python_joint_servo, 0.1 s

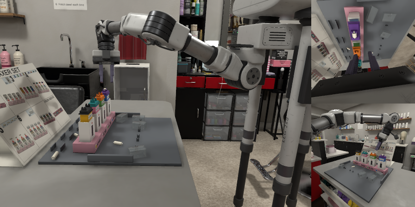R joints -21 115 96 81 73 109 24, 762 -121 209, -5 38 -92, -99 -16 -1, 30. Torso joints 580. Base. Camera 589 871 379, -3 -96 -26, -100 3 2
arm.servo_j([-0.365, 2.016, 1.683, 1.417, 1.280, 1.901, 0.419])
arm.gripper.move(0.030)
torso.move(0.580)
base.move(0.000, 0.000, 0.000)

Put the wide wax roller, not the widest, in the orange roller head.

arm.servo_j([-0.583, 1.996, 1.596, 1.554, 1.197, 1.787, 0.235])
